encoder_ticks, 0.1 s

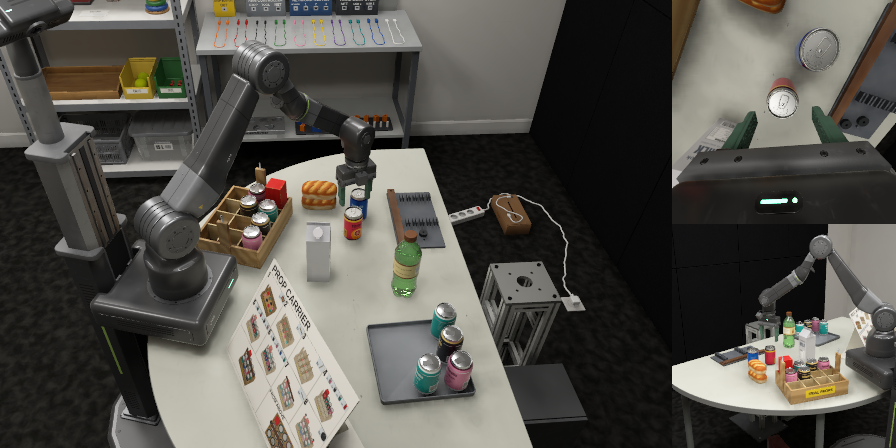R joints -55 51 75 0 54 -73, 437 426 153, 0 0 -100, 79 62 0, 75. Torso joints 478. Base. Camera 649 -879 1184, -15 74 -65, 98 22 2
1423,2625,2904,2052,2662,1213,75,478,0,0,2048

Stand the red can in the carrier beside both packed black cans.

1423,2636,2908,2052,2647,1213,75,478,0,0,2048
